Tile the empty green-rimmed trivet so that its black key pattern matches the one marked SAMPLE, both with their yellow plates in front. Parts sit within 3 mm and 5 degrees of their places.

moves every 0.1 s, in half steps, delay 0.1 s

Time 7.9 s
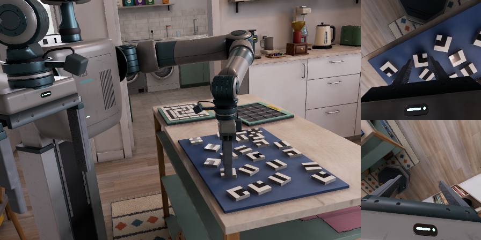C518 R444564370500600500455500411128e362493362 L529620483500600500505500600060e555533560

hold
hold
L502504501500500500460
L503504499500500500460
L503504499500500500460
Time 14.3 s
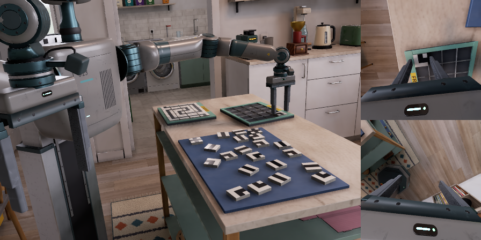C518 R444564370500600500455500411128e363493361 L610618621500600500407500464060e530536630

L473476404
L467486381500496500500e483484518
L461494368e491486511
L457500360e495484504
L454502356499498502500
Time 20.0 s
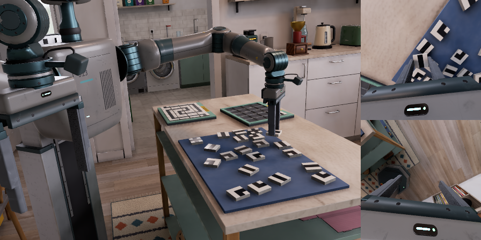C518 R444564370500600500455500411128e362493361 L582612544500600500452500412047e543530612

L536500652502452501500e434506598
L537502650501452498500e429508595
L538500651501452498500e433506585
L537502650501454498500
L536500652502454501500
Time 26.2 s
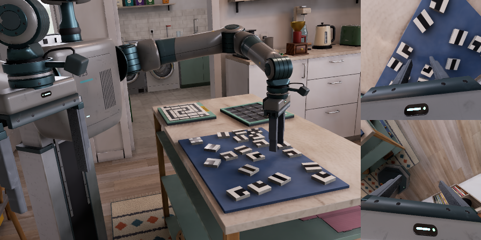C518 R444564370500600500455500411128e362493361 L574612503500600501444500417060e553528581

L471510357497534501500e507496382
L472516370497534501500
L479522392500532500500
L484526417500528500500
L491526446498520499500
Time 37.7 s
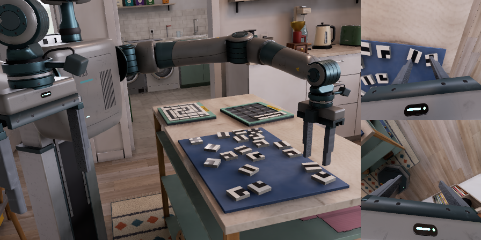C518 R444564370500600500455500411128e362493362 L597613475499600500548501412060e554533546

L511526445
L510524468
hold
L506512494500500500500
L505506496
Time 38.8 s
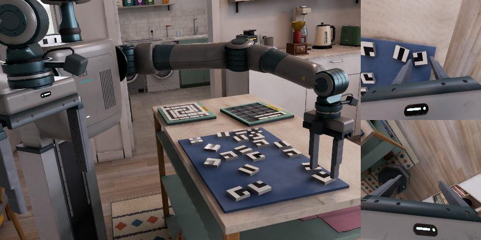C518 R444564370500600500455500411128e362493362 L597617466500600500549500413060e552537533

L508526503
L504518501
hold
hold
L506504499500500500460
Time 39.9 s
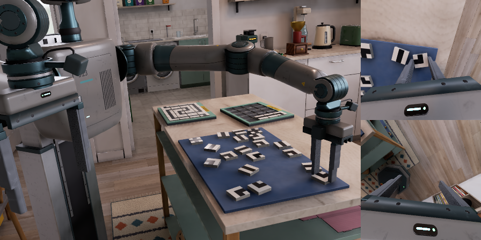C518 R444564370500600500455500411128e362493362 L598621466500600500549500413047e552540533

L500462517e510452546
L496462538
L492468569499502502500
L489476596
L486486618501504503500
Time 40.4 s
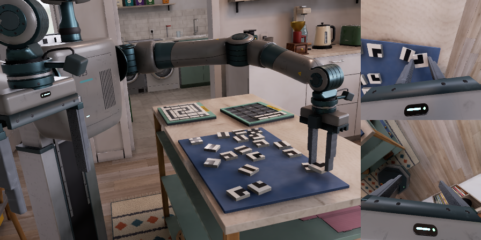C518 R444564370500600500455500411128e362493361 L597614473501600500548500412047e553534539

L481492632501504503500
L478498640501504503500
L478500644501504503500
L478502647501504503500
L478504647501504503500e474476656
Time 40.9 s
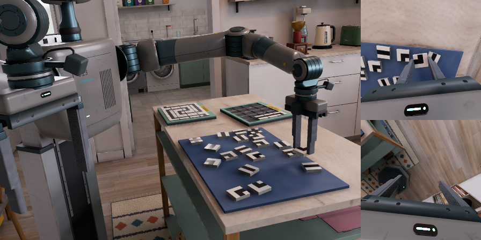C518 R444564370500600500455500411128e362493361 L593612498500600500546500411047e555529567

L478502647502504501500e467480654
L478502644502504501500e459484651
L478502644501504503500
L478502644501504503500
L478502644501504503500
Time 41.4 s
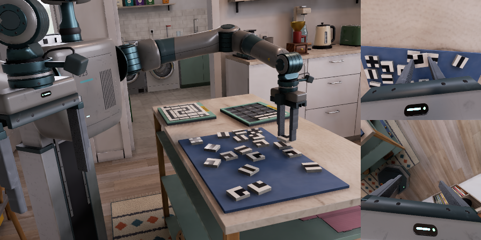C518 R444564370500600500455500411128e362493361 L588612527500600500543500410047e550527595

L478502644500504500500
L478502644500504500500
L478502644502504501500
L478502644502504501500
L478502644502504501500e409508617
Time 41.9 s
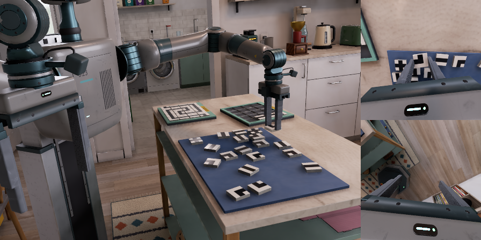C518 R444564370500600500455500411128e362493361 L583612555500600500541499409047e538529619

L478502644502504501500
L478502644502504501500
L477502641501504503500
L477502641502504501500
L479508635500504500500
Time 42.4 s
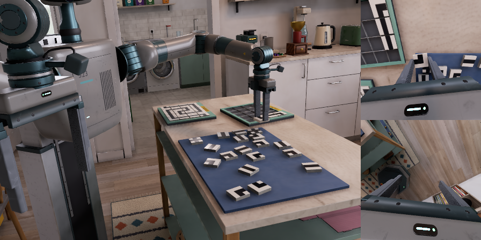C518 R444564370500600500455500411128e362494362 L578611584500600500538500407047e522532639

L481514625500504500500
L484522603
L488526579502504501500
L493526550
L498522528
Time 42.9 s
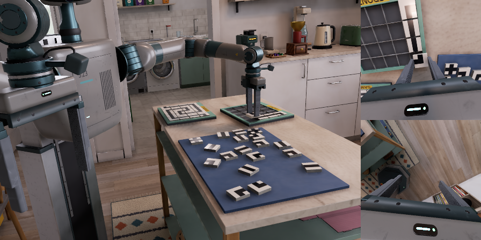C518 R444564370500600500455500411128e363494362 L575614605500600499536500407047e508538650

hold
L501508506
hold
hold
hold
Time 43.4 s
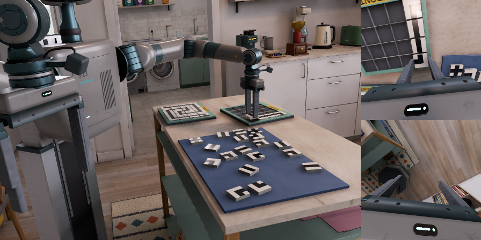C518 R444564370500600500455500411128e363493362 L574616608500600500535500406047e506538651

hold
L501512498
L501518498500498500500
L501524498
L501522498
L502520497
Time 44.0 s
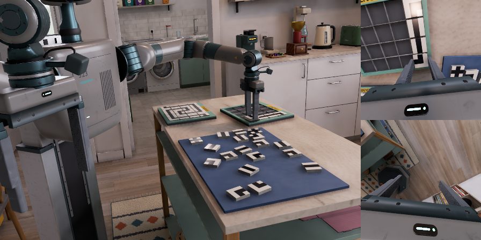C518 R444564370500600500455500411128e363494362 L574618608500600500536500407047e506539651

L502516497500500500513
hold
hold
L501504498
L501500498
L501488498
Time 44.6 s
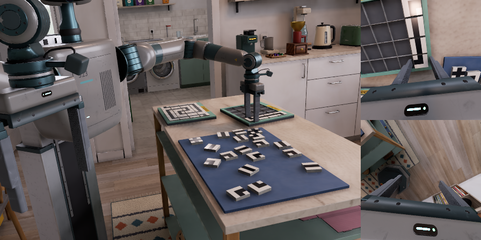C518 R444564370500600500455500411128e363494362 L574621608500600500536500407060e507539651

L502474497
L505466479500502500500
L508464460500506500500
L516470426500508500500
L519476400500510500500e540478469
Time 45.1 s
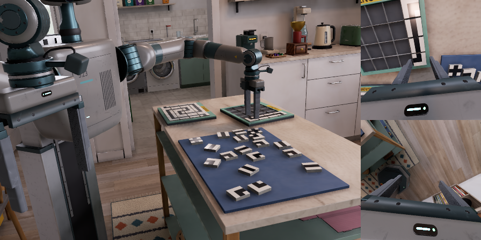C518 R444564370500600500455500411128e363494362 L574616606500600500535500406060e507538651

L523486376502512501500e560470454
L524494360502512501500
L525500351500512500500
L527502349500512500500
L527502349500512500500
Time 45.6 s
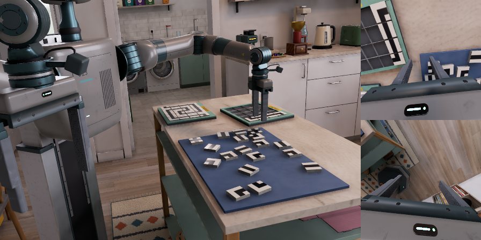C518 R444564370500600500455500411128e363493361 L579612583500600501528501404060e522533639

L528502348500512500500e573474409
L526504346497512501500
L528502348498512499500
L528502348498512499500
L528502348500512500500
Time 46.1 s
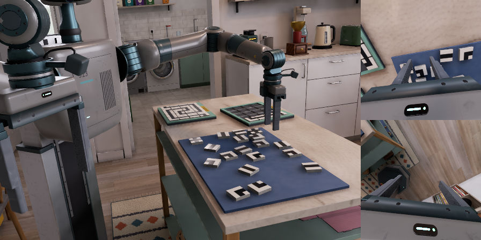C518 R444564370500600500455500411128e363494362 L584612553500600500520501402060e538529619

L528504348500512500500
L528504348500512500500
L528504348498512499500e541490381
L528504348498512499500e536488375
L528504348498512499500
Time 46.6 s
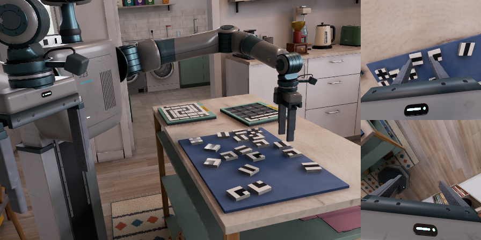C518 R444564370500600500455500411128e362494362 L589612524500600501512501401060e550528593

L527506349498512499500
L527510356498512499500
L526516368498512499500
L522522392500510500500
L518526416498510499500
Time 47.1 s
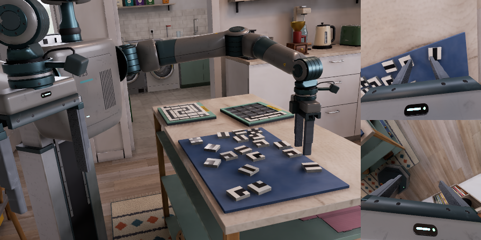C518 R444564370500600500455500411128e362493361 L594613495499600500504500400060e555530566

L512526446
L510524468
hold
hold
hold
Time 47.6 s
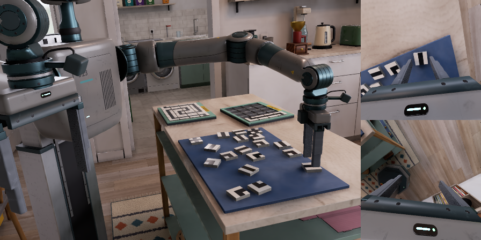C518 R444564370500600500455500411128e362493361 L595617484500600500500500400060e555534554

hold
hold
hold
L506506502
hold
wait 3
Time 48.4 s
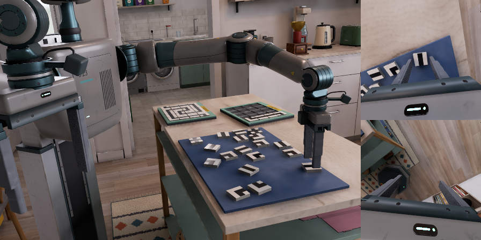C518 R444564370500600500455500411128e362493361 L596617484500600500499500400060e555534553

L506516502502502501500
L506526502
L506528502
L504524501
L504516501
hold
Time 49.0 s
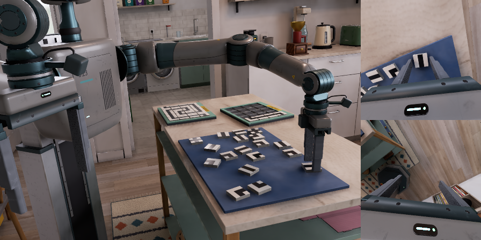C518 R444564370500600500455500411128e362493361 L596620484500600500499500400060e555536553

hold
L504504501500500500460
L504504501500500500460
L504504501500500500460
L503504499500500500490
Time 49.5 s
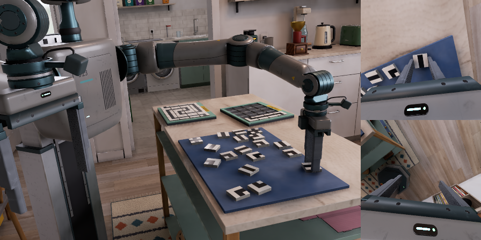C518 R444564370500600500455500411128e362493361 L596621484500600500499500400047e555536553

L503502499500500500490
L504488498500500500490
L505474503500502500500
L505464518500508500500
L505462539500514500500
L507466572500520500500
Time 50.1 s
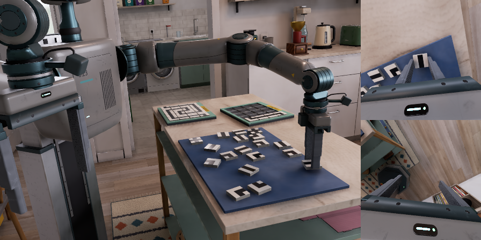C518 R444564370500600500455500411128e362493361 L596618485500600500497500400047e555534554

L507476601501524503500
L509486627501528503500
L509494641501530503500e485476641
L509500648500530500500
L507502651500530500500
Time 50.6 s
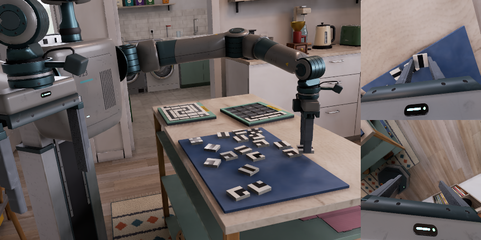C518 R444564370500600500455500411128e362493361 L597613504500600500481500402047e555530572

L508502653500530500500
L507502654501530503500
L507502654501530503500
L508502653501530503500
L508502653502530501500e442494625
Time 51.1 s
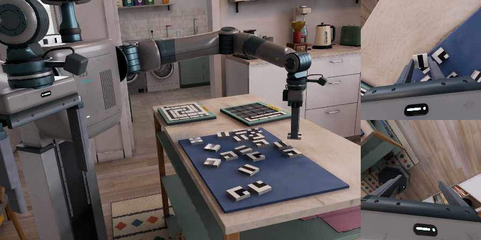C518 R444564370500600500455500411128e362494362 L598612534500600500462500408047e549530597

L508502653502530501500
L508500653502530501500
L507502651502530501500
L507502651500530500500
L508502653500530500500
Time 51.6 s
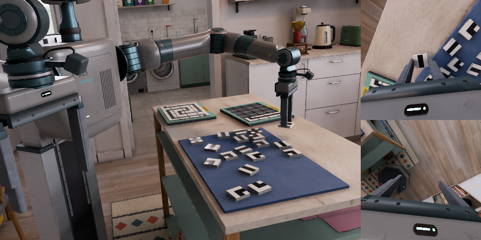C518 R444564370500600500455500411128e362493361 L599612563500600500443500418047e539531617

L507502654500530500500
L507502654502530501500
L507502654502530501500
L508500653502530501500e435502567
L508500653502530501500
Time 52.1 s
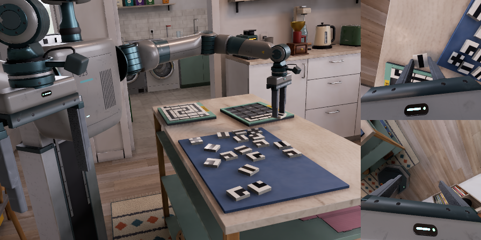C518 R444564370500600500455500411128e362493361 L600612593500600500428500431047e529534632

L508500653501530498500
L507502651501530498500
L507502651501530498500
L507508644502530501500
L507514630502530501500
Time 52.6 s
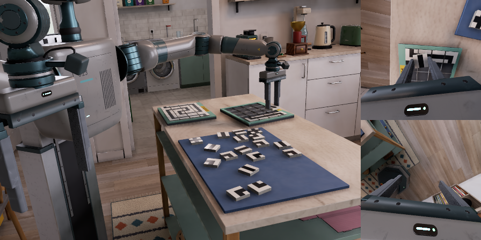C518 R444564370500600500455500411128e363493361 L601611624501600499415500447047e521535640

L507520608502528501500
L505524585503524499500
L504524555503518499500
L502522533
hold
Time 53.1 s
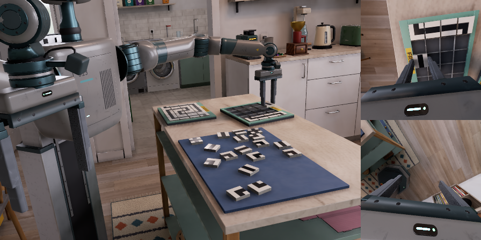C518 R444564370500600500455500411128e363493361 L601615644500600500407500463047e520537640

hold
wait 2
L503502499
hold
L502506497
L501514496
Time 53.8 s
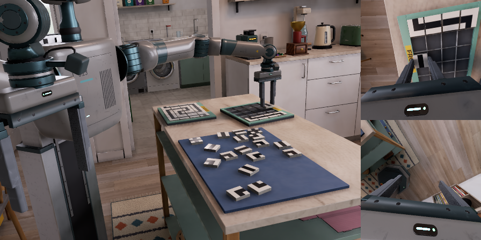C518 R444564370500600500455500411128e363493361 L601616646500600500406500465047e521537640

L501520496
L501522496
L502520497
L504518498
L503514499500500500513
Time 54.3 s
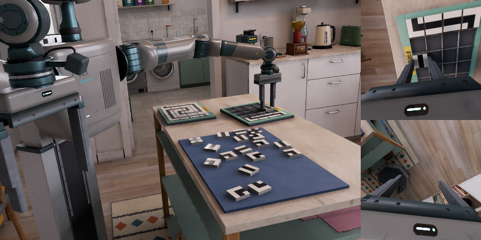C518 R444564370500600500455500411128e363493361 L601620646500600500406500465047e521538640

hold
L503504499
hold
L503494499
L503480499
L499468490
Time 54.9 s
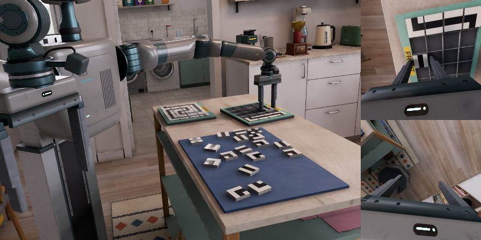C518 R444564370500600500455500411128e363493361 L601620646500600500406500465060e521538640

L495462472
L486466445500498500500
L479472416
L473482390499496502500
L468490372
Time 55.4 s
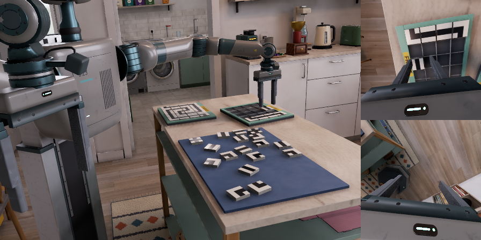C518 R444564370500600500455500411128e363493361 L599614637501600500407501464060e518537642

Re477514502 L463496362499496502500e478492519
L460500355e485490512
L459502352
L459502352499498502500
L459502352
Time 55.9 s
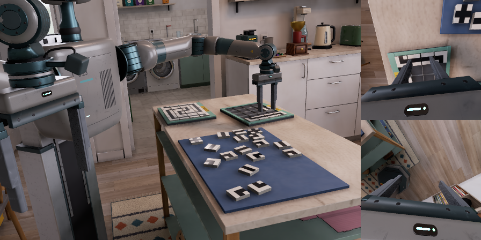C518 R444564370500600500455500411128e363493361 L592612610501600501407501462060e517535643

L459502352499496502500
L458504354
L458504354497496501500e524488475
L458504354
L459502352497496501500
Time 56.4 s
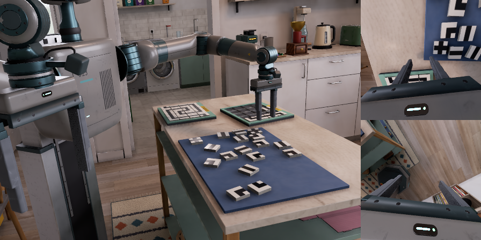C518 R444564370500600500455500411128e363493361 L584612582501600500408501460060e524534637

L459502352
L461502353499496502500
L460504355
L460504355e550484430
L460504355499498502500e551480421
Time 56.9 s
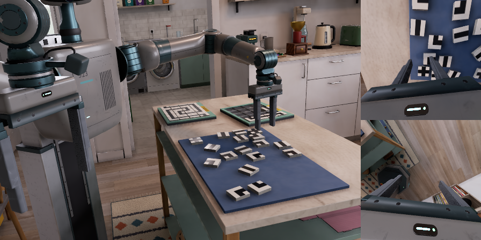C518 R444564370500600500455500411128e363493362 L576612554501600500409501458060e534532625

L461502353e550478415
L460504355500496500500
L460504355
L460504355500496500500
L461502353e539486391
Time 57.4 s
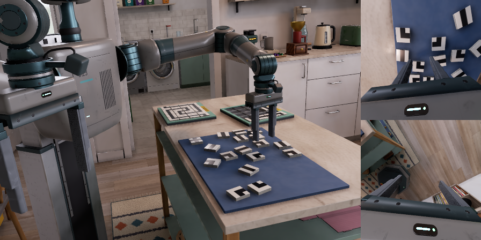C518 R444564370500600500455500411128e363493361 L568612525501600501410501456060e546529605

L461504353e535484384
L461502353497498501500
L460504355497496501500
L460504355
L460504355500496500500
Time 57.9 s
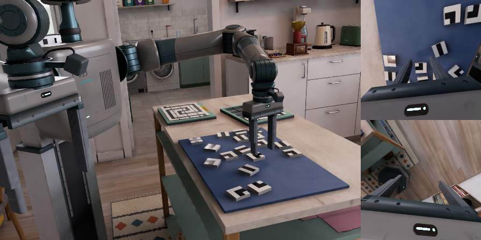C518 R444564370500600500455500411128e362493362 L560612497500600500411500454060e553528580

L460504355
L462506359500498500500e499490369
L466512368498498499500
L472518385498496499500
L478526408
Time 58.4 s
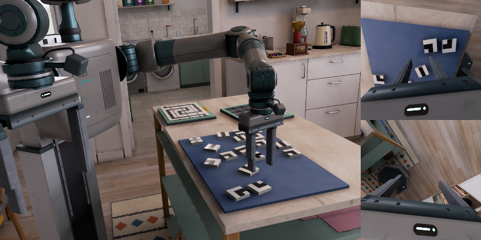C518 R444564370500600500455500411128e362493362 L552613469500600501412500453060e555528553

L484526434
L491526460
L496520478
hold
hold
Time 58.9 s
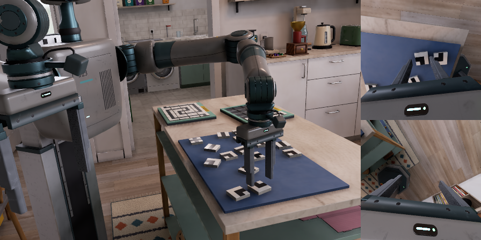C518 R444564370500600500455500411128e362493362 L549617458500600501413501451060e553531540

hold
hold
L501514498499500502500
L501526498
L501530498
L501526498
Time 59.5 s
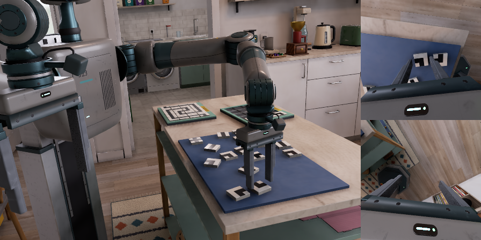C518 R444564370500600500455500411128e362493362 L549619458500600500413500451060e553533539

hold
hold
hold
L503504499500500500460
L503504499500500500460
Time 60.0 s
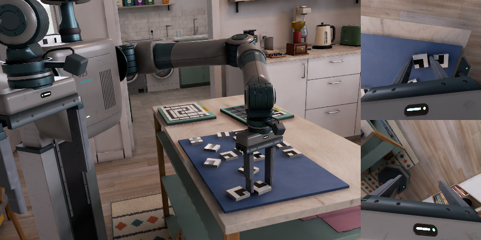C518 R444564370500600500455500411128e362493362 L549621458500600500413500451060e553534539

L503504499500500500460
L504504501499500502490
L504500501499500502490
L504488501500500500490
L503474502
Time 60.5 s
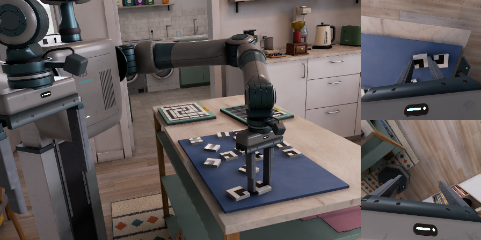C518 R444564370500600500455500411128e362493362 L549621458500600500413499451047e553535539

L507462519500494500500
L509460540500486500500
L519466573499478502500
L525476599499474502500
L533486623501470503500e508470628
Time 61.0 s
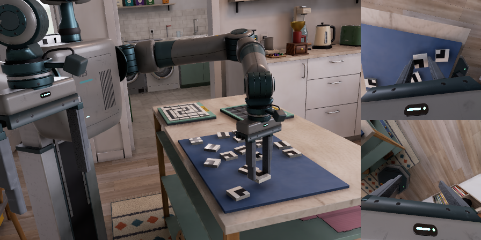C518 R444564370500600500455500411128e362493362 L550614464500600499416500445047e554530545

L534494639502470501500
L534498646502468501500
L535500649502468501500
L534502650502468501500
L536502652502468501500e472494652
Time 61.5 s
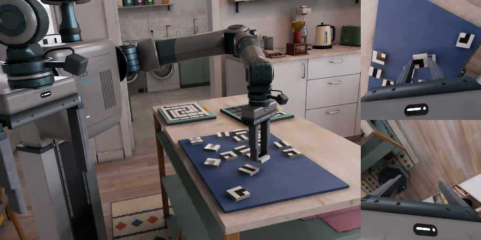C518 R444564370500600500455500411128e362493362 L556612492500600499430499429047e555528571

L536502652502468501500e463492656
L536502652502468501500e455494653
L536502652502468501500e447496650
L536502652502468501500e441504646
L537502650500468500500e435504637
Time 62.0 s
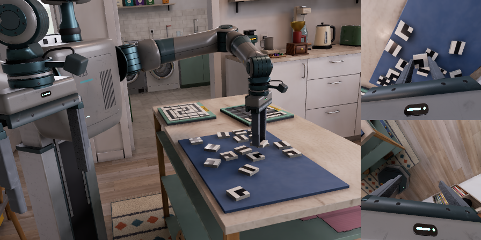C518 R444564370500600500455500411128e362493361 L563612521500600499447499415047e548528598

L536504652500468500500
L536502652500470500500
L534502650502468501500
L535502649502468501500
L537502650502468501500
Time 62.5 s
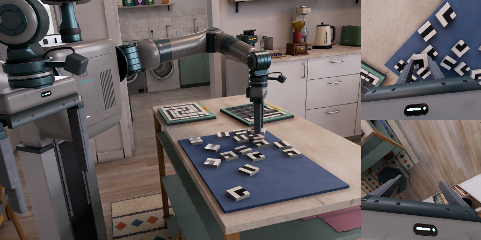C518 R444564370500600500455500411128e362494362 L569612551500600499466499406047e536530623

L537502650502468501500e416514596
L537502650503468499500e416514588
L536502652503468499500e418514580
L536502652501468498500e418518575
L536502652500468500500e421518567
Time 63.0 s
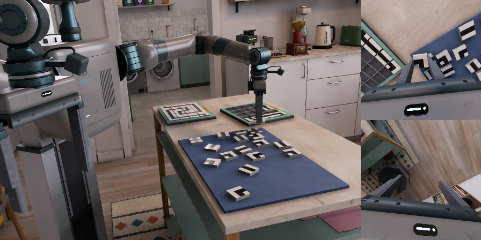C518 R444564370500600500455500411128e363493361 L576612580500600499487499401047e522533639

L536502652500470500500
L536502652502470501500
L535500649503468499500
L535500649503468499500
L535502649503468499500
